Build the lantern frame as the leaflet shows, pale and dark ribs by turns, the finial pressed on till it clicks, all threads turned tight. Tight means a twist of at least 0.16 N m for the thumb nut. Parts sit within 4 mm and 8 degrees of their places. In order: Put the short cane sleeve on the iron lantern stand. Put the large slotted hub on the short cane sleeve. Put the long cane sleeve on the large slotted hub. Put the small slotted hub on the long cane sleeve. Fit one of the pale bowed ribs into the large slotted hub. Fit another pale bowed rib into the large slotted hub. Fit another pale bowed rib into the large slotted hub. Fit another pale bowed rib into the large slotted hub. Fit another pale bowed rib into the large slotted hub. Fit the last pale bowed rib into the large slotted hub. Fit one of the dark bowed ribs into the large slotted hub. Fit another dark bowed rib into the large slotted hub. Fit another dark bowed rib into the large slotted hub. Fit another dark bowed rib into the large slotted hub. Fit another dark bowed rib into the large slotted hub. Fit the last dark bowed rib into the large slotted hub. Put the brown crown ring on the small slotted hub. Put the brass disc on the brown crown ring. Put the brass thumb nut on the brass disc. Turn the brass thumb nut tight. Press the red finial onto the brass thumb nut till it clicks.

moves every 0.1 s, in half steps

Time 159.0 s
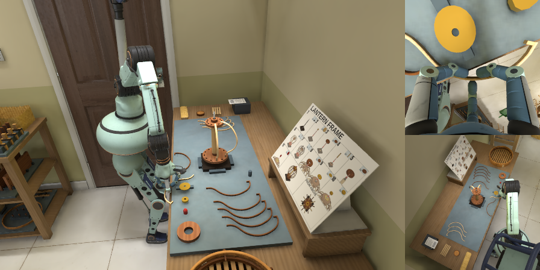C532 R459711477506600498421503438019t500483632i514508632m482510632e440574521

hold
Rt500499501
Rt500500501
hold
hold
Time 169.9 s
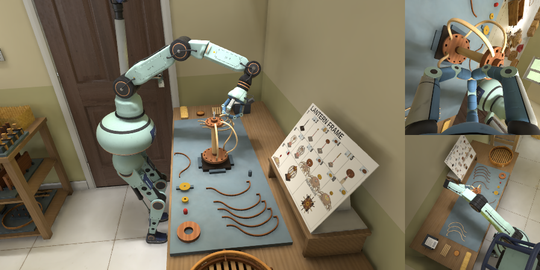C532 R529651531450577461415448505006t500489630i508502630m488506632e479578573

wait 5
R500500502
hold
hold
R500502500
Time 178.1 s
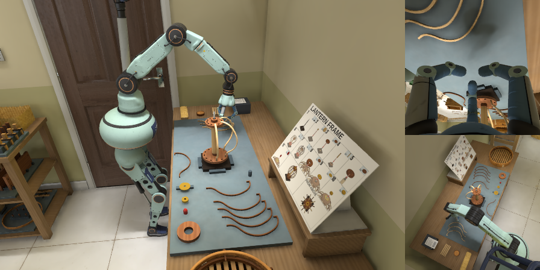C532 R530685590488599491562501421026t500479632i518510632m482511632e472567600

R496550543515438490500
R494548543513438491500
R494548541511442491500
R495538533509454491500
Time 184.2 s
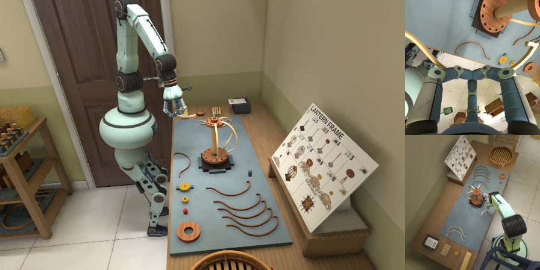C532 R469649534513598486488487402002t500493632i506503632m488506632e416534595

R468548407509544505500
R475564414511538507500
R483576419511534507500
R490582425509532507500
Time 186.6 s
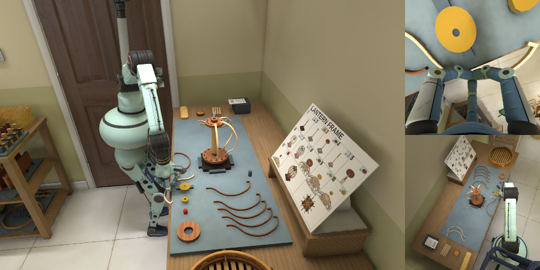C532 R459711477505600498422503438002t500493632i506503632m488506632e438581530

Rt500505497i493497495m507496496
Rt500502499i498499499m503499499
Rt500499500i501500500m499500500
Rt500497500i503502500m497502500
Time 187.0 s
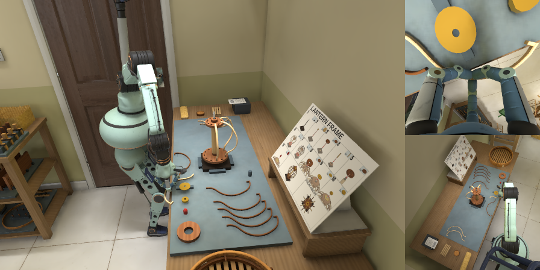C532 R459711476505600498422503438003t500492633i506503632m488507633e438581530

Rt500495500i504503500m496503500
Rt500489500i510506500m490506500
Rt500490500i509506500m493504500
Rt500490501m498501500
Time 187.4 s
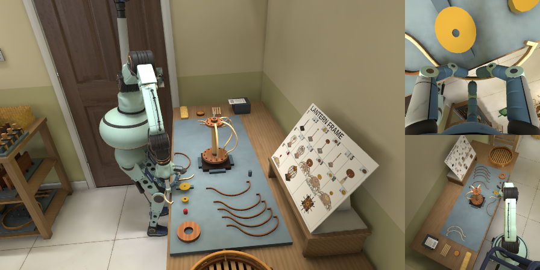C532 R459711476505600498422503438024t500482632i515508632m480512632e438581530

Rm502499500
Rt500496500
R500502500
hold
Rt500499501
Rt500500501
hold
R500498500t500500501
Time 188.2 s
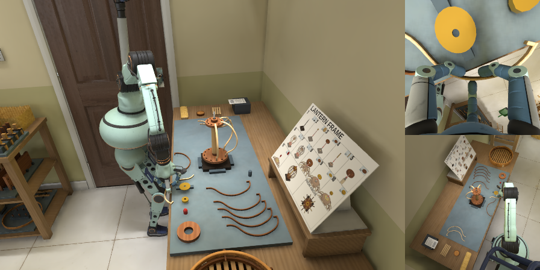C532 R459711476505600498422503438026t500478632i517510632m482510632e438581530

R498484500t500501501
R496468496504498498500
R489464489516496484500t500502500
R484468478529494469500
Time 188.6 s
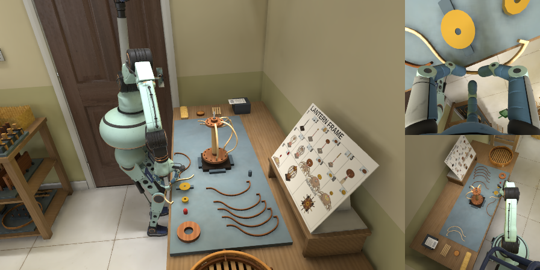C532 R459707476507600501423506437025t500478633i517510632m482510632e434579530

R481478472531490454500
R481486472528488445500
R481490474520490438500
R482492478513492434500
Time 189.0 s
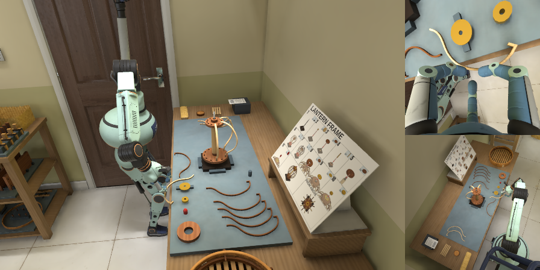C532 R455702471544587524439548437024t500480633i517510632m482510632e420588520

R482494478505492433500
R484496480499494434500
R486496481493496434500
R486496483487498435500
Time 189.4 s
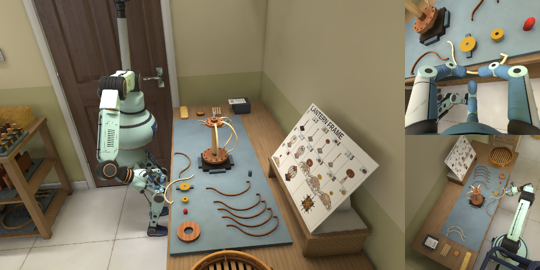C532 R453699467574561528467569436024t500480633i517510632m482510632e406603512

R486498483481502436500
R486498485477504438500
R489498487474504442500
R491498487472506447500
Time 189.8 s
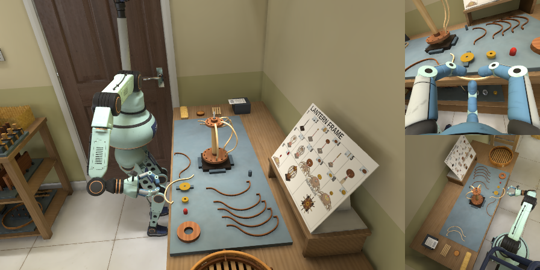C532 R451697463595522521502565424024t500480633i517510632m482510632e398620510

R491500489475506456500
R493502493481504468500
R498502498488504481500
R500500500
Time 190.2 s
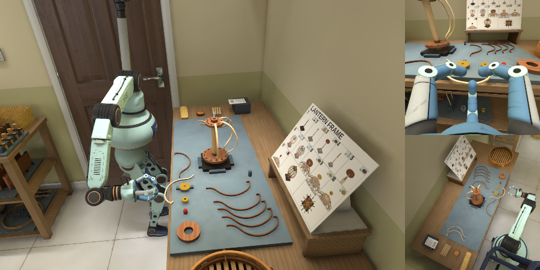C532 R450696461599501516513551415024t500480633i517510632m482510632e395631510

hold
R500500500500500498500
hold
hold
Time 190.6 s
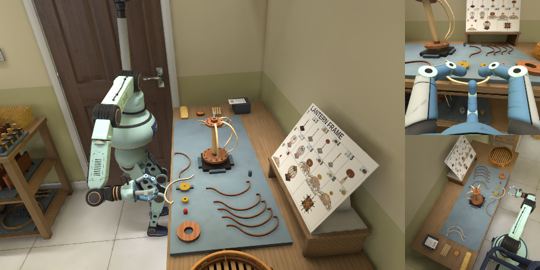C532 R450696461599500515513551415024t500480633i517510632m482510632e395632510

hold
R500516500
R502536500
R504550500500498500500
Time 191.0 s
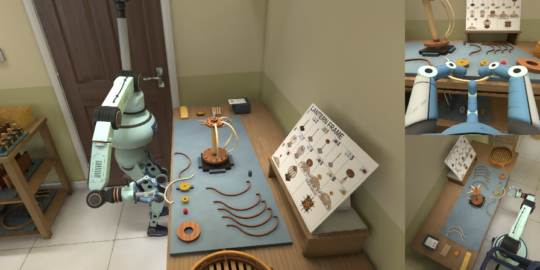C532 R450699461599500516514551415024t500480633i517510632m482510632e395636510

R508552501
R519538504
R529520505
R531508505
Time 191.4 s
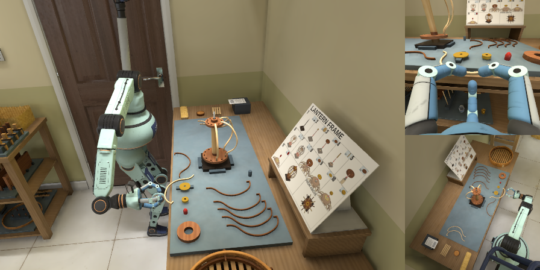C532 R453708462599500517515551415024t500480633i517510632m482510632e397645511

R527504505
R518502502
R508502501
hold
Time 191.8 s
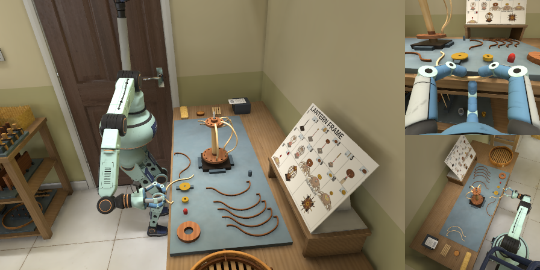C532 R458709462599500516514551415024t500480633i517510632m482510632e400645511

hold
hold
Rt500505500i496498500m504498500
hold
Rm504498500
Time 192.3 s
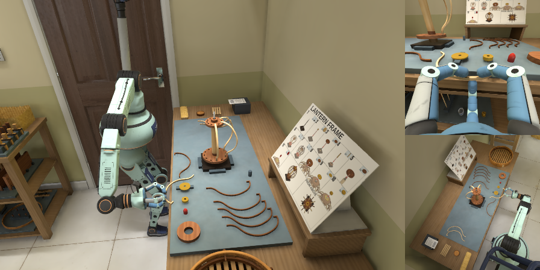C532 R458709463599500516514551415017t500484633i514509632m485509632e400645511

Rt500504500i496498500m504497500
Rt500504500i496498500m504497500
Rt500504500i496498500m504497500
Rt500499500i496497500m500500499
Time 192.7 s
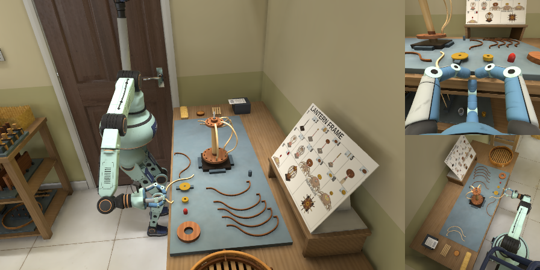C532 R458709463599500516514551415011t500487633i511506633m487507634e400645511

Ri496497500
Ri495498500
Rt500503498i498500498m504498498
Ri498500497m505497498
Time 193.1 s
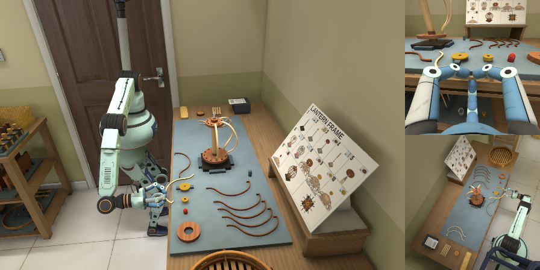C532 R458709463599500516514551415010t500486633i509504633m486508633e400645511

hold
Rm504498498
hold
Ri498500500
Rt500501500
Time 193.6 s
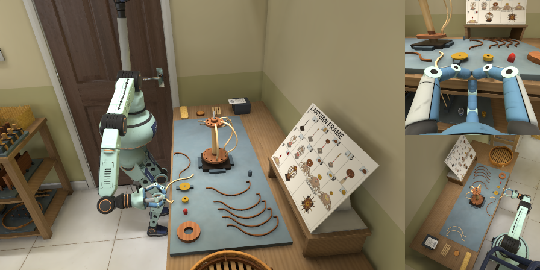C532 R458709463599500516514551415008t500488632i509504631m487507633e400645511

Rm504498498
hold
hold
Ri499500500m502499499
Rt500500499i500500499m500499500
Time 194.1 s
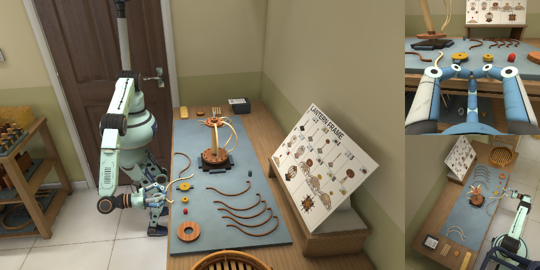C532 R458709463599500516514551415008t500488632i509504632m487507633e400645511

Rt500498500i502501500m498501500
Rt500495500i504502500m496502500
Rt500492500i509506500m494504499
Rt500493500i507505500
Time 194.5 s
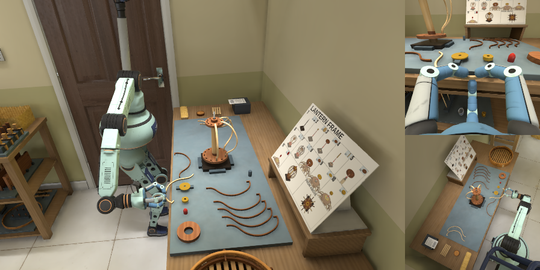C532 R458709463599500516514551415020t500482632i515507632m483510633e400645511

Rm498501500
Rt500499501i502502501
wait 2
R502500500
R504500500
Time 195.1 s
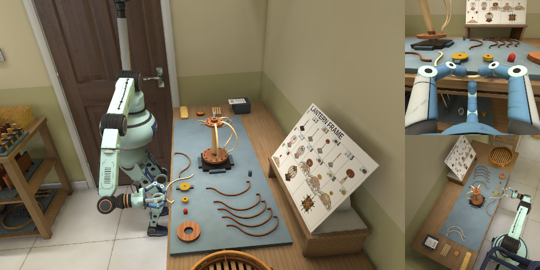C532 R458709462599500516514551415025t500480633i518510633m482510633e400645511

R504500502
hold
hold
hold
Rt500506500i495498500m505498500
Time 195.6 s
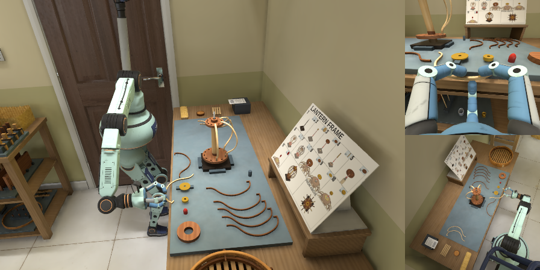C532 R458709463599500516514551415025t500480633i518510633m482510633e400645511

hold
Ri495498500m505498500
Rt500504500i495497500m505497500
Rt500504500i495497500m505497500
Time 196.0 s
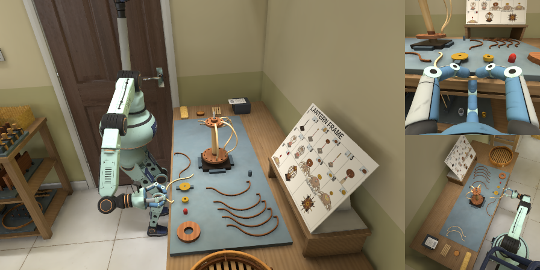C532 R458709463599500516514551415012t500486633i512507633m487508634e400645511

Rt500504500m500499500
Rt500499499i495497499
Ri494497499m500500498
hold
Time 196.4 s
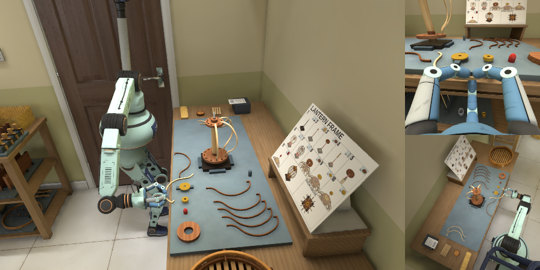C532 R458709463599500516514551415010t500486632i508504633m486508634e400644511

Rt500503499i497499498m505498497
Rt500504499i498500497
Rt500504499
hold
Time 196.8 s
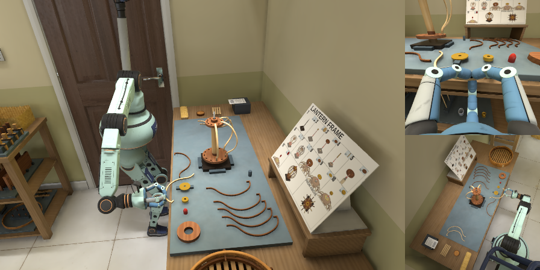C532 R458709463599500516514551415007t500489632i508503632m487508633e400644511

hold
Rt500503499i495499497m507496496
Rt500505497i492497495m510494493
Rm511494493
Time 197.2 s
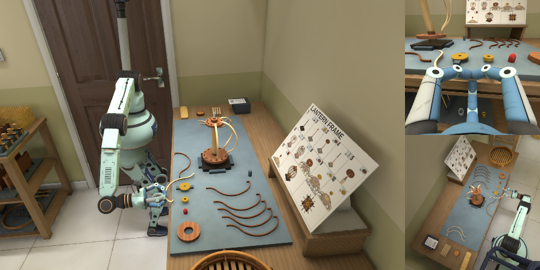C532 R458709463599500516514551415005t500491631i507502631m487507633e400645511

Rt500505497i492497495m511494493
Ri493498495
Ri493499496
R500498500
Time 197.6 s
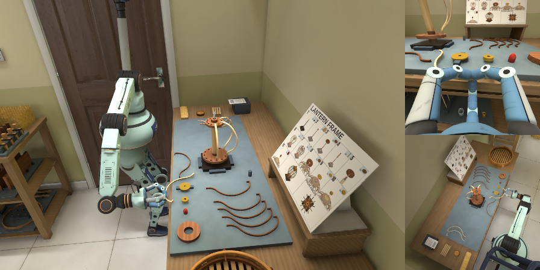C532 R458709463599500516514551415004t500491631i507502631m488507633e400644511

R502488500
R504474500
R514456503502498502500
R523440506505496506500m510493493
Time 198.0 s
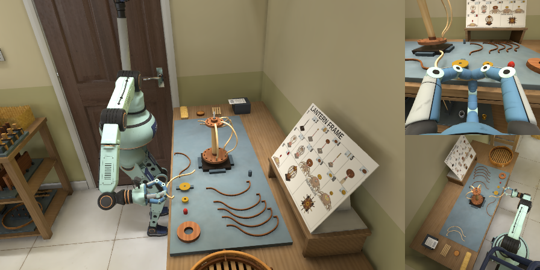C532 R461701463599501517514552416004t500491631i507502631m488507633e402638510

R528430517516486518500
R527428531527478531500i493500497
R526428539531474543500
R527428541528472551500
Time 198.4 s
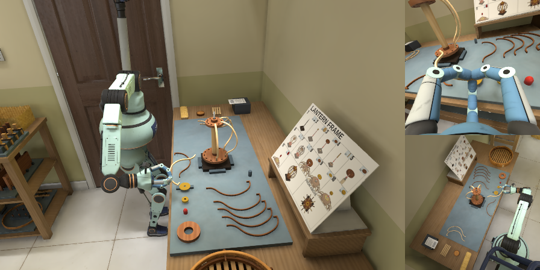C532 R466686470592520533511570429004t500491631i507502631m488507633e407615510

R527426543524474556500t500505497
R527428543520476558500
R529426545514480561500
R529426545507484564500
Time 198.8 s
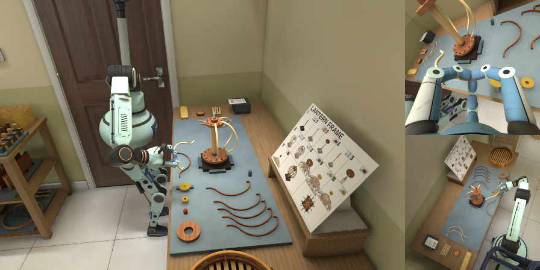C532 R472672480570550550488578439004t500491631i507502631m488507633e417592518

R529424547501488564500
R531424549495492565500
R532422551487494564500
R534420551480498562500
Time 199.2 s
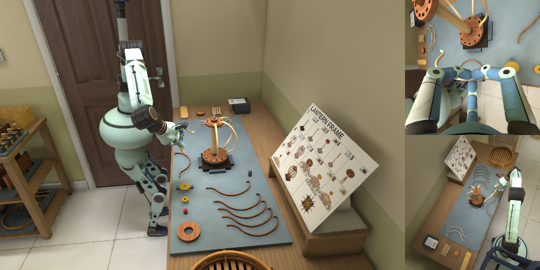C532 R477656491537579549458561433004t500491631i507502631m488507633e428571533

R534420553474502559500
R534422555468504556500
R535426561461506552500t500505496i494501498m511493492
R535434567459508547500
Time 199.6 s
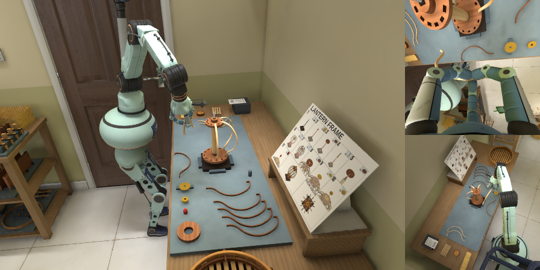C532 R483640503502597525437521425004t500491631i507502631m488507633e436554555

R538446574454508541500
R543462580448506538500
R549480585445500532500
R554496591446496526500
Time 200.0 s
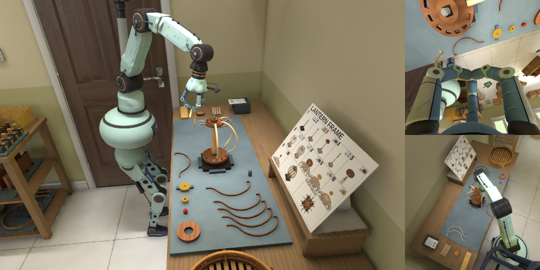C532 R491634518480597491435480427004t500491631i507502631m488507633e440546577

R552514593448492518500
R548528593451486511500
R548534595452482503500
R546536592453478497500
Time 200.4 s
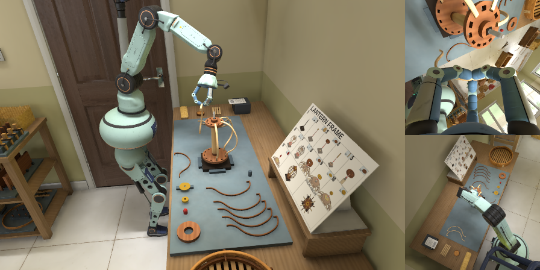C532 R503639540476583449446445436004t500491631i507502631m488507633e444544592

R546536592457474489500
R543534580464472484500
R534532537474476485500
R527530493485482488500
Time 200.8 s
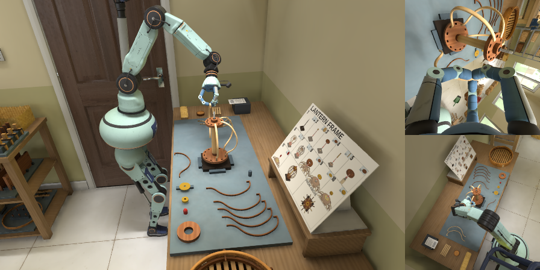C532 R511645552493570429451436442004t500491631i507502631m488507633e448546601

R517522468493490493500
R506512465t500506495i495502499
R499504476
hold
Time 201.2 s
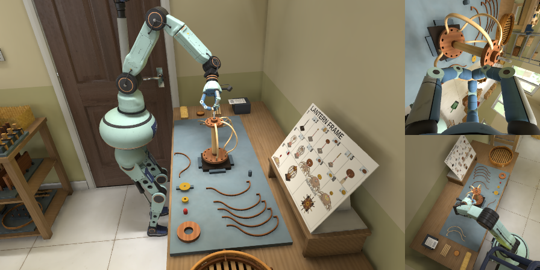C532 R513648546499568426451435441004t500491631i507502631m488507633e450547599

R500500496
hold
hold
hold
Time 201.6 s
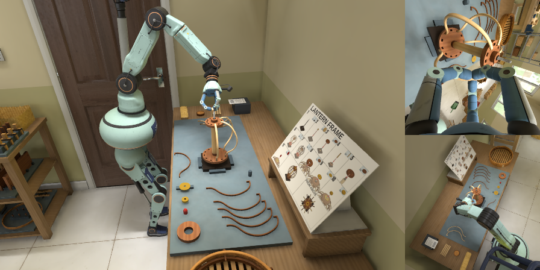C532 R513648545499568426451435441004t500491631i507502631m488507633e450547599

R501506490498502500500
R502512478
R504518477498500500500
R502518484
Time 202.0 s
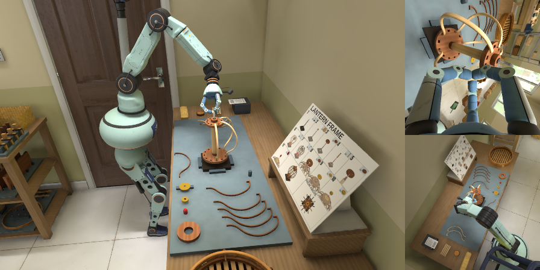C532 R514651541498567426451434442004t500491631i507502631m488507633e452548598

R501512492
hold
hold
R500500500t500506494i495501499m511492491
hold
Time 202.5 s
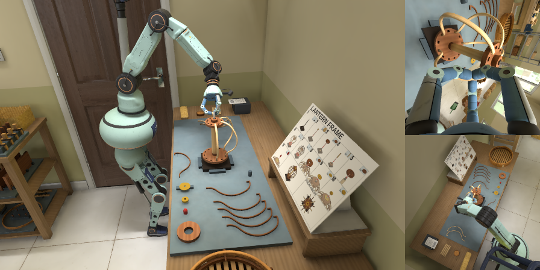C532 R514652541498567426451434442004t500491631i507502631m488507633e453549597

hold
hold
R500502498
R500502498498500500500
hold
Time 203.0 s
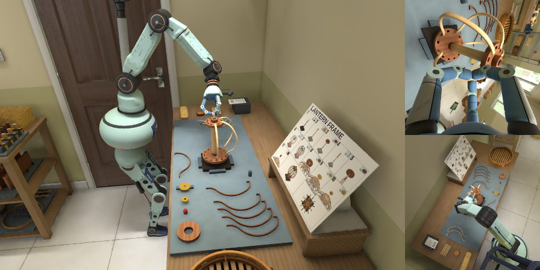C532 R514652540498566425451434443004t500491631i507502631m487507633e453549597

hold
R500502500
hold
R500504500
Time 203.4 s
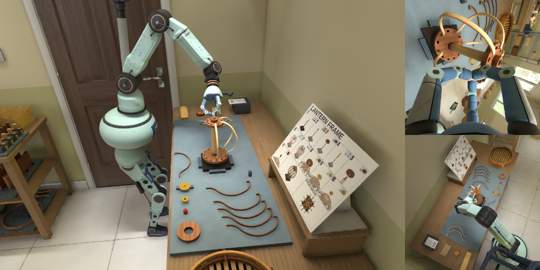C532 R514653540498566425451434443004t500491631i507502631m487507633e453550597

R500506500
R500506500
R500506500
hold
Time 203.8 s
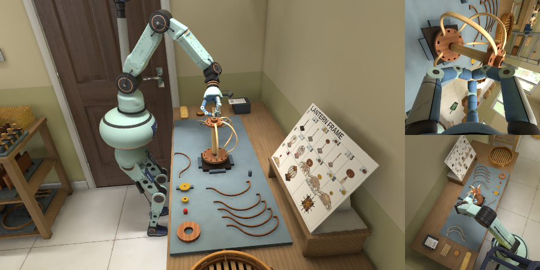C532 R514654540498566425451434443004t500491631i507502631m487507632e454550597

R500502500
hold
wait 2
R500504500
R500508500
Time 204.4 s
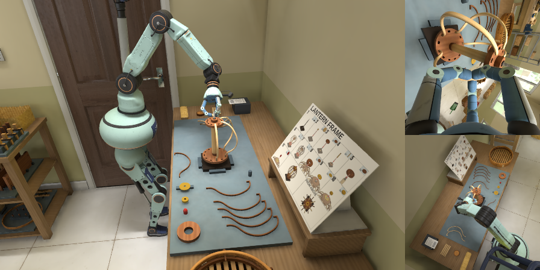C532 R514654540498566425451434443004t500491631i507502631m487507633e455550597

R500510500
R500508500500498500500t500505495i496501499m509494493
Rt500502499i499500500m503498498
R498502500t500499500i501501500m499500500
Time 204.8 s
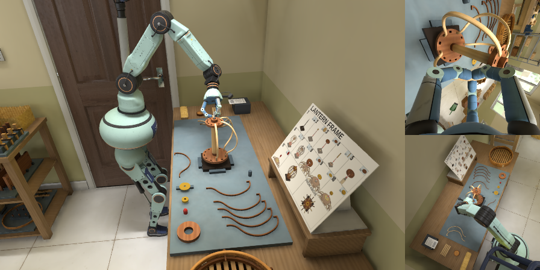C532 R514656540499566425452434443004t500491631i507502631m487507633e455551597

Rt500497500i503502500m497501500
Rt500495500i504503500m496502500
Rt500491501i510507501m494504499
Ri509507501
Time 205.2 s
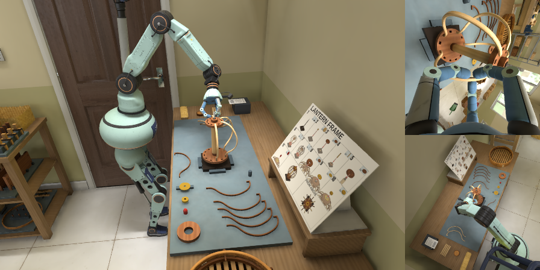C532 R513656540499566425452434443014t500486631i511505631m483509633e455551597

Ri506505501m499501500
Rm502499500
hold
hold
